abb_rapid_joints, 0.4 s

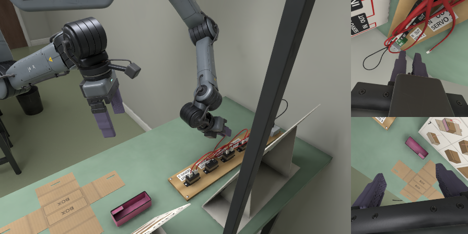R joints 17 -4 -53 108 28 -115 137, 375 78 339, 10 14 -99, 95 -32 5, 94. L joints -8 41 -25 91 -47 -98 33, 262 488 109, -13 75 -65, -70 -53 -47, 16. Torso joints 753. Base. Camera 878 81 708, -76 25 -60, 29 96 2
T_ROB_R: MoveAbsJ [17.0,-4.4,-52.6,108.1,27.6,-114.7,136.9], vmax, fine, tool0;
T_ROB_R: g_MoveTo 94.0;
T_ROB_L: MoveAbsJ [-8.1,41.0,-24.7,90.5,-47.2,-98.4,33.0], vmax, fine, tool0;
T_ROB_L: g_MoveTo 15.8;
Set_torso [753.3];
Set_base [0.0,0.0,0.0];

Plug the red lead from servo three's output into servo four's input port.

T_ROB_L: MoveAbsJ [-6.2,36.8,-23.7,79.1,-51.1,-100.2,22.4], vmax, fine, tool0;
